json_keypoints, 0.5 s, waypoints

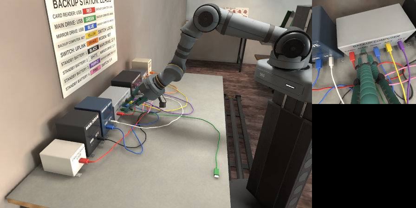R 647 -312 52, 59 -44 -67, -24 -90 38, 20. Base. Camera 900 618 552, -35 -82 -45, -92 39 1
{"arm": {"points": [576.3, -258.8, 133.1, 652.0, -293.9, 44.6, 642.4, -329.7, 59.6]}, "base": [0.0, 0.0, 0.000]}

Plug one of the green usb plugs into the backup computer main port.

{"arm": {"points": [586.0, -266.3, 132.2, 660.2, -310.6, 48.3, 655.3, -328.8, 56.0]}}
